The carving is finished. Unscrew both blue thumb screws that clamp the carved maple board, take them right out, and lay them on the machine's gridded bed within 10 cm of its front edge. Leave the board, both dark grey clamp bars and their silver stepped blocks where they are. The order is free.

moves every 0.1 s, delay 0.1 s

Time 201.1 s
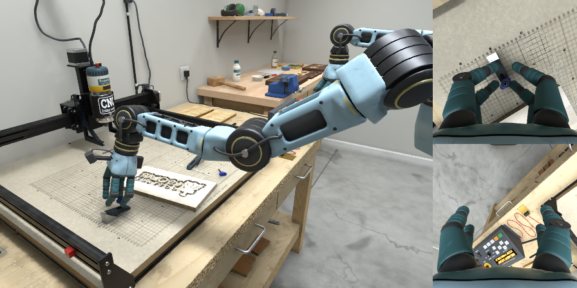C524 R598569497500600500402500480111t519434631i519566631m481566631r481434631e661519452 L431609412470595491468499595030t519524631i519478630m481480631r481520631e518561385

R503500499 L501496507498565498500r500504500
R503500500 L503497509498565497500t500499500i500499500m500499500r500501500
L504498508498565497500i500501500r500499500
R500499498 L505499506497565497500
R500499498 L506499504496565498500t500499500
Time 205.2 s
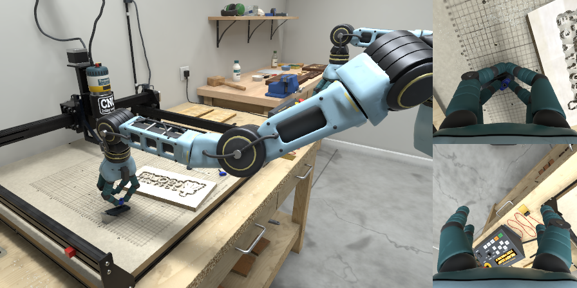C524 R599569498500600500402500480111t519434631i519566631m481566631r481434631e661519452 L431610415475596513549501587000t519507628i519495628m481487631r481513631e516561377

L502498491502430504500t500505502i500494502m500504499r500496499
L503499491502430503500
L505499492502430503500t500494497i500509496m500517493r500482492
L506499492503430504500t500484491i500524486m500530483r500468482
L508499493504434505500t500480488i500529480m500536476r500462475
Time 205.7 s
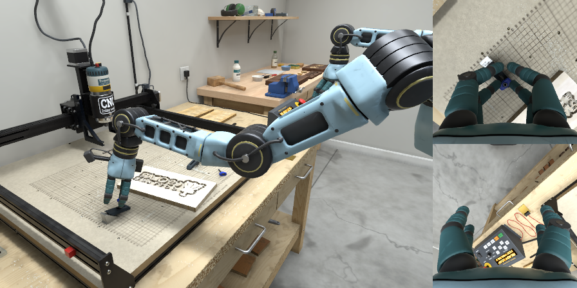C524 R599569498500600500402500480111t519434631i519566631m481566631r481434631e661519452 L431610411471595488454497589000t519507628i519495627m481487631r481514631e517559387

L507498496503455504500t500486492i500521485m500531480r500466479
Lt500492496i500513492m500523488r500475486
L503498499500494501500t500499499i500504497m500514494r500483492
L502498499t500505502i500494502m500504499r500493497
Lt500507502i500492502m500502499r500495498
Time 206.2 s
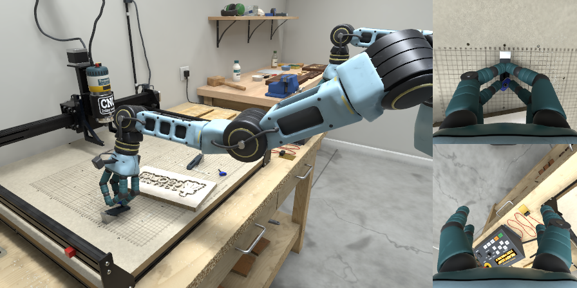C524 R599569498500600500402500480111t519434631i519566631m481566631r481434631e661519452 L433610410476594477417492554000t519508628i519495627m481488630r481514631e517556390

Lt500505502i500493502m500503499r500495498
L501498500500507499500t500499500i500499500m500507497r500491496
L499497501498527497500t500502501i500497501m500502499r500496498
L497495503496547496500t500508501i500491502m500494500r500504499
L497494505495559497500t500512502i500486503m500490501r500509501
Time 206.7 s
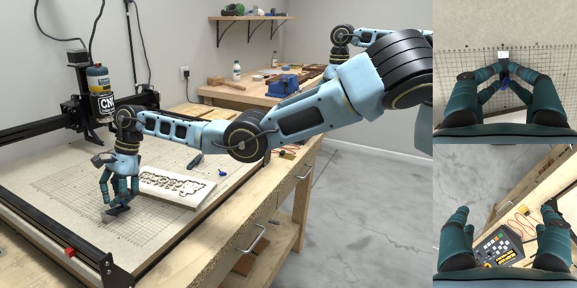C524 R599569498500600500402500480111t519434631i519566631m481566631r481434631e661519452 L432610411474594481429494570008t519513630i519489629m481487630r481514631e517558388

L498494505496563498500t500509501i500489502m500490501r500510501
L500496506498564498500m500494501r500506501e499510477
L501497506498564497500e494503477
L502498506498563497500i500499500e490495481
L503499506498563497500t500499500i500501500e487488487
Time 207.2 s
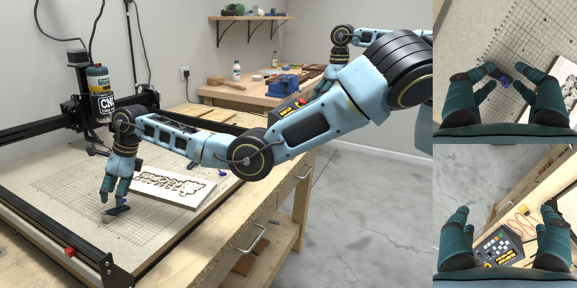C524 R599569498500600500402500480111t519434631i519566631m481566631r481434631e661519452 L431608415471596507529501596031t519524631i519476631m481477631r481523631e517562379

L505499505497563497500i500501500e484483493
L506499505496564498500
L508499504495564499500
L509500502494563501500
L510501500494563503500
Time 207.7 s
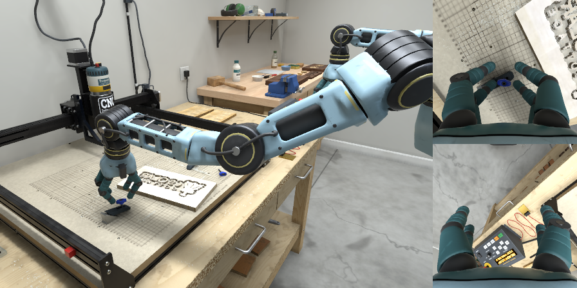C524 R599569498500600500402500480111t519434631i519566631m481566631r481434631e661519452 L434609418488597520593504536029t519523631i519477631m481477631r481523631e511554377

L511503498494563505500
L511504496495563507500
L510504495496556506500
L508502496498537504500
L505500498
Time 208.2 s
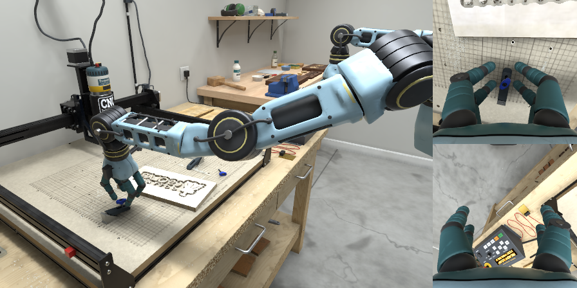C524 R599569498500600500402500480111t519434631i519566631m481566631r481434631e661519452 L437611417498598518583511445029t519523631i519477631m481477631r481523631e509551377

hold
hold
Lt500498500i500502500m500503500r500497500
L503499500500499500500t500495500i500505500m500506500r500494500
L503499500500498500500t500495500i500505500
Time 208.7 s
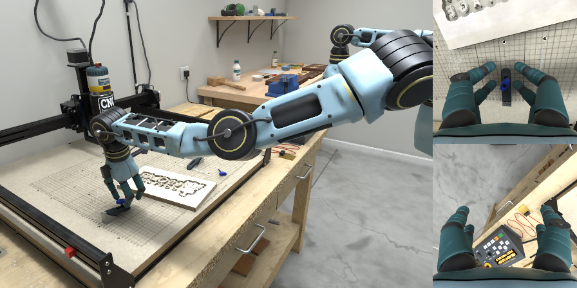C524 R599569498500600500402500480111t519434631i519566631m481566631r481434631e661519452 L438611417499598518578512439025t519521631i519479631m481479631r481520631e509551376

L502499500500496500500t500495500i500505500m500506500r500494500
L501499500501492499500t500495500i500505500m500506500r500494500
L500498500501486498500t500495500i500505500m500506500r500494500
L499498500502477498500t500495500i500505500m500506500r500497500
L497498501502469497500t500495500i500505500m500501499r500499499
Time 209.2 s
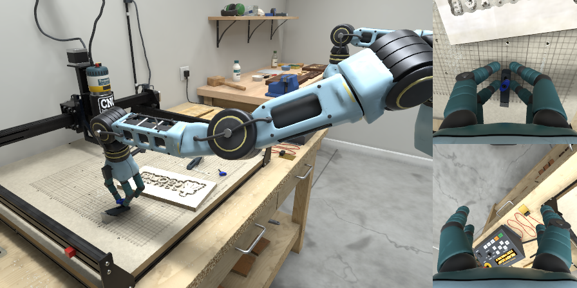C524 R599569498500600500402500480111t519434631i519566631m481566631r481434631e661519452 L437611418498598518588511453010t519513631i519486631m481486632r481515632e509551377

L496498501503460496500t500498499i500503499m500506498r500494498
L494498500504452495500t500494497i500510495m500515494r500485494
L494498499506447495500t500490494i500517491m500523489r500477489
L494498497506445496500t500488494i500519490m500526487r500474487
L495498496506445498500t500493497i500512494m500522489r500477489
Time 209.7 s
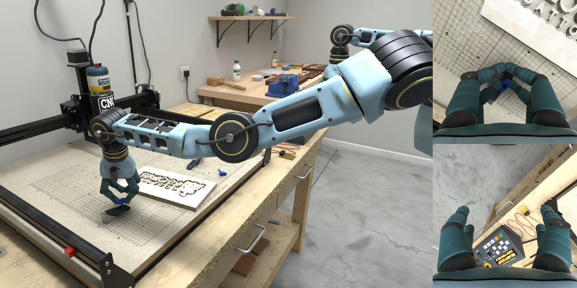C524 R599569498500600500402500480111t519434631i519566631m481566631r481434631e661519452 L434611418491597521597504526000t519506628i519495628m481487631r481513631e510553378

L496497495505448499500t500501500i500501499m500512495r500487495
L498498496504464500500t500505502i500495502m500506498r500494498
L500498497i500495502
hold
Lt500494497i500508496m500516493r500483493
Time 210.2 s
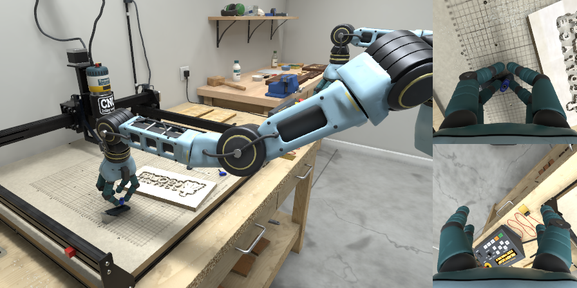C524 R599569498500600500402500480111t519434631i519566631m481566631r481434631e661519452 L432610417482597519573501568004t519511630i519491629m481487632r481514632e513558377

Lt500486493i500519489m500526486r500473486
Lt500484491i500523486m500531481r500468481
L502498499t500492496i500513493m500524487r500475487
L502496499t500499499i500503498m500515493r500484492
L502493499t500505502i500494502m500505498r500494497
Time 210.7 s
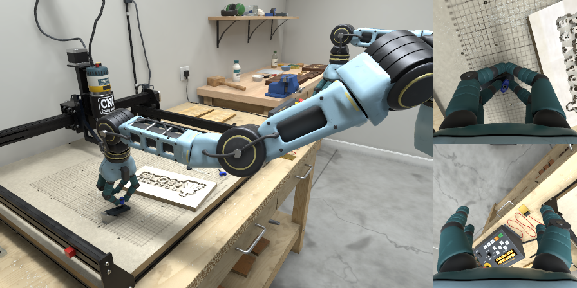C524 R599569498500600500402500480111t519434631i519566631m481566631r481434631e661519452 L432610417482597519573501568000t519508628i519495627m481488631r481513632e513558377

L502489499t500505502i500493502
L502485499r500494498
L502482499t500499500i500501500m500509497r500490496
L502482499t500495499i500507498m500513495r500486495
L501485499
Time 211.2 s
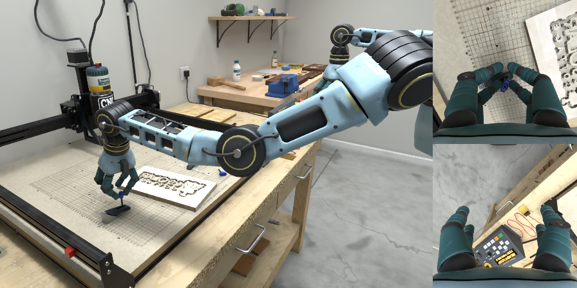C524 R599569498500600500402500480111t519434631i519566631m481566631r481434631e661519452 L432604417481596519573501568001t519509629i519492628m481488631r481513631e513558376

L501489499i500504499m500511496r500487495
L502493499t500501500i500500501m500509497r500490496
Lt500503501i500496502m500505499r500494498
Lt500501501i500498501m500506498r500493498
Lt500497499i500503498m500511495r500488495
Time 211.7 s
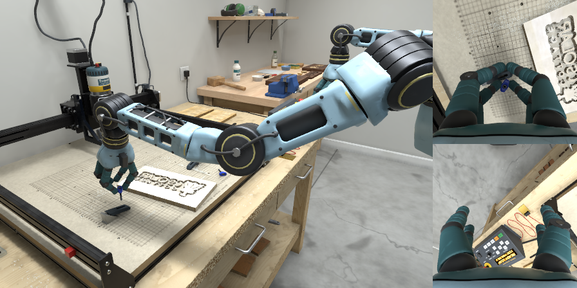C524 R599569498500600500402500480111t519434631i519566631m481566631r481434631e661519452 L432601417482597519573501568001t519510630i519492629m481487631r481513632e512557376

Li500504498
Lt500498499
Lm500511496
Lt500502501i500497501m500505498r500494498
hold
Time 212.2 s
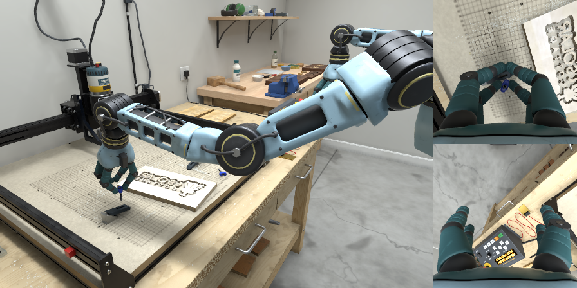C524 R599569498500600500402500480111t519434631i519566631m481566631r481434631e661519452 L432601417482597519573501568000t519509630i519493628m481487631r481513631e512557376

Lt500501500i500499500m500508497r500492497
Lt500498499i500504499m500511496r500489496
hold
Li500503499
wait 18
L512499495506500505500
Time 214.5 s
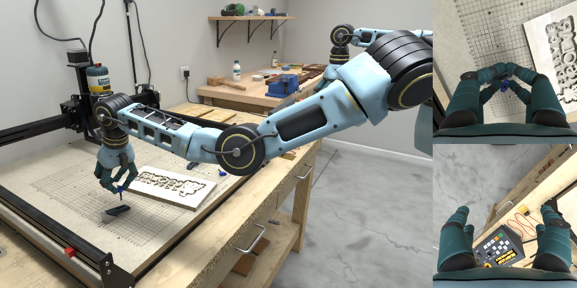C524 R599569498500600500402500480111t519434631i519566631m481566631r481434631e661519452 L432601417482597519573501568000t519508629i519494628m481488631r481513631e512557376

L523500489512500510500i500501500
L536503478518500516500m500510497r500490496
L543505471520500518500t500499500
L544510469519499517500m500509497
L539513471515499514500i500501499m500509496
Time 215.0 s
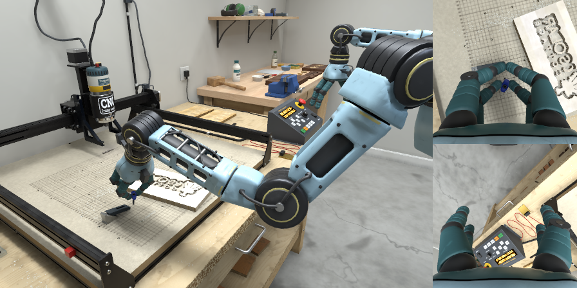C524 R599569498500600500402500480111t519434631i519566631m481566631r481434631e661519452 L446603409461582541573500568000t519508629i519494629m481488631r481513631e536580361

L530516477510499509500
L522516483506500505500
R501500499 L516513487
L512510489
L510508490
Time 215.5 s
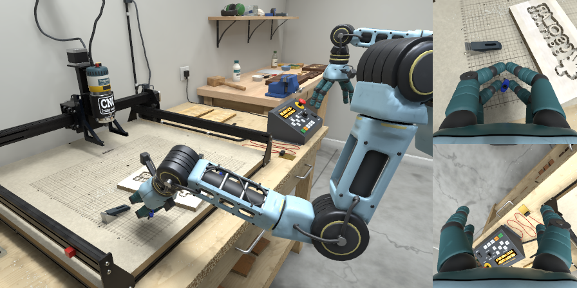C524 R599569498500600500402500480111t519434631i519566631m481566631r481434631e661519452 L456610401454574549573500568000t519508629i519494628m481488631r481513631e553586355

L508508492
L506507494
L505507495
hold
L502504498
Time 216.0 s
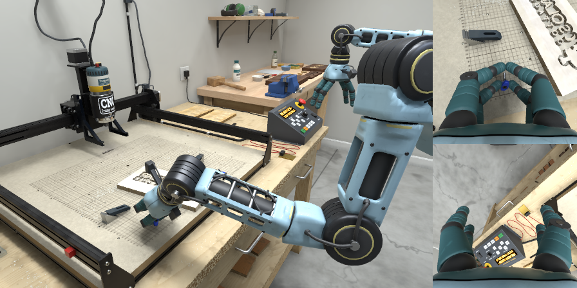C524 R599569498500600500402500480111t519434631i519566631m481566631r481434631e661519452 L459613399454574549573500568000t519508629i519494628m481488631r481513631e557587354

hold
hold
hold
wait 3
L500499499
hold
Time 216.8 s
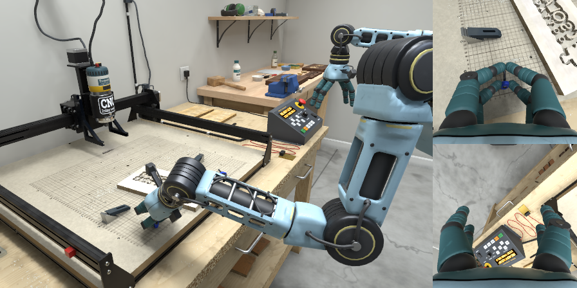C524 R599569498500600500402500480111t519434631i519566631m481566631r481434631e661519452 L459613399454574549573500568000t519508629i519494628m481488631r481513631e557587354

hold
hold
Lt500505502i500495502m500504499r500496499
Lt500526507i500474508m500482505r500518505
Lt500545504i500450505m500457503r500544503
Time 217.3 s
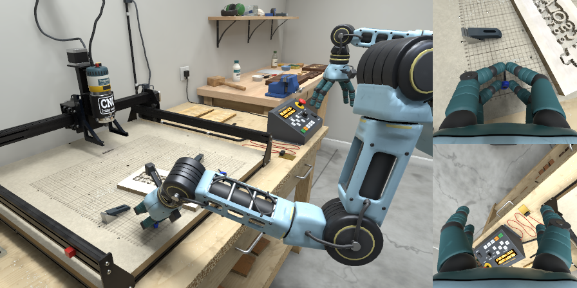C524 R599569498500600500402500480111t519434631i519566631m481566631r481434631e661519452 L458613399454574549573500568004t519511631i519491629m481487631r481513632e557587354

Lt500546499i500447500m500449499r500550499
Lt500533495r500537495
hold
hold
hold
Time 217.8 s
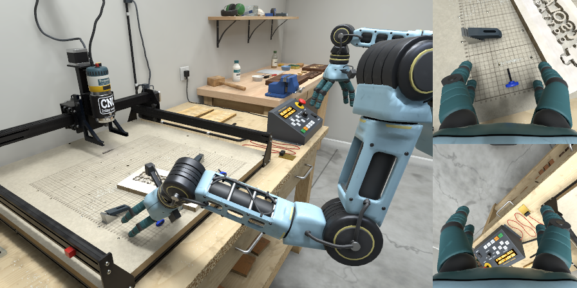C524 R599569498500600500402500480111t519434631i519566631m481566631r481434631e661519452 L458613399454574549573500568111t519565631i519436632m481436632r481564632e557587354

hold
L501498499
L501495499
L501490499
L502481499499500499500
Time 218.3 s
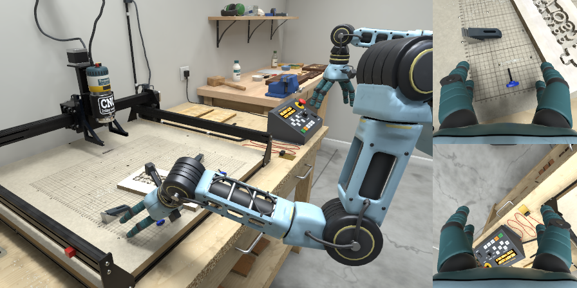C524 R599569498500600500402500480111t519434631i519566631m481566631r481434631e661519452 L458612399454574549573500568111t519566631i519434631m481434632r481566631e556587354

L503471499497500497500
L504461498493500494500
L507453497488500489500
L510450495483500484500
L512452494479500479500e439473501
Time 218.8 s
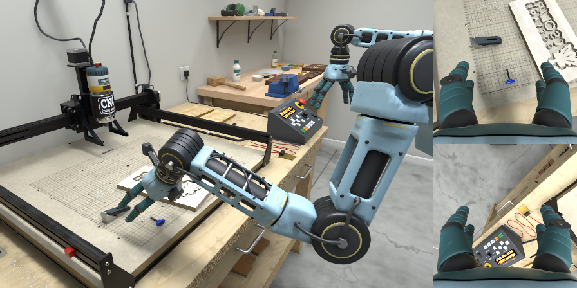C524 R599569498500600500402500480111t519434631i519566631m481566631r481434631e661519452 L460597398462583541573500569111t519566631i519434631m481434632r481566631e544583354

L512460493478500479500e440466496
L511469492480500481500e444458480
L509479493485500486500e458459473
L506489495491500492500e475472480
L504495498e489487492
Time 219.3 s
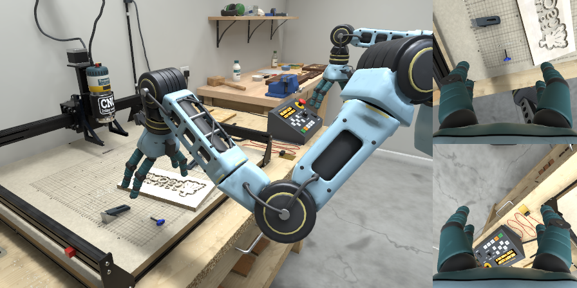C524 R599569498500600500402500480111t519434631i519566631m481566631r481434631e661519452 L465583395486598514572501569111t519566631i519434631m481434631r481566631e524568346

hold
hold
hold
hold
hold
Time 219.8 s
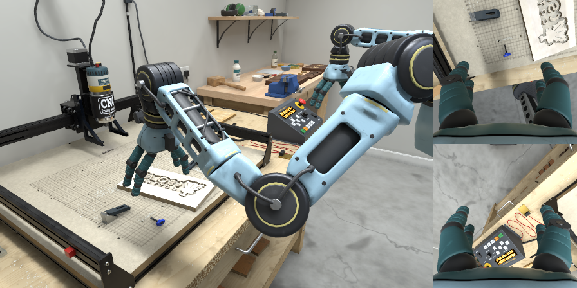C524 R599569498500600500402500480111t519434631i519566631m481566631r481434631e661519452 L465582395488598512573500569111t519566631i519434631m481434631r481566631e523567346

hold
hold
hold
hold
hold
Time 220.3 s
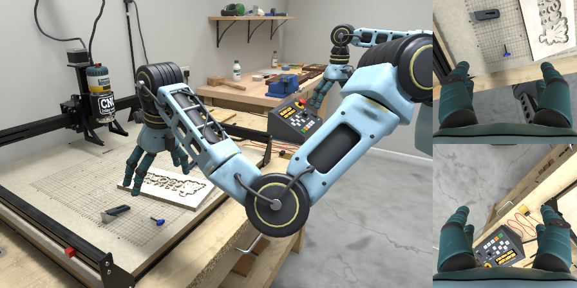C524 R599569498500600500402500480111t519434631i519566631m481566631r481434631e661519452 L465582395488598512573500569111t519566631i519434631m481434631r481566631e523567346

hold
hold
hold
hold
hold
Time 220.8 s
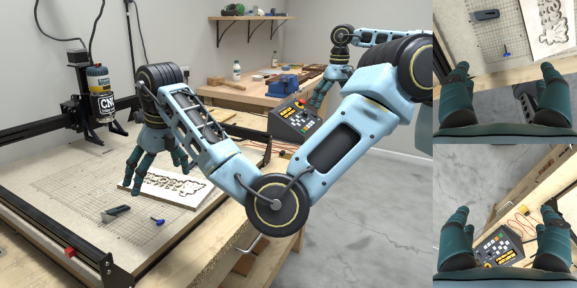C524 R599569498500600500402500480111t519434631i519566631m481566631r481434631e661519452 L465582395488598512573500569111t519566631i519434631m481434631r481566631e523567346

done
